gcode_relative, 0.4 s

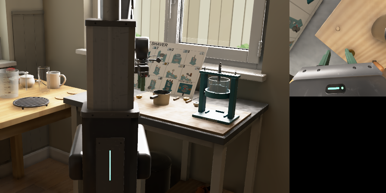R 641 -156 58, 0 0 -100, -99 -17 0, 47. Base. Camera -1136 -4 505, 96 -9 -27, -9 -100 3

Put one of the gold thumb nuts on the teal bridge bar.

G91 G1 X-14.8 Y4.9 Z0.2 A0.0 B0.2 C0.2 S47.5
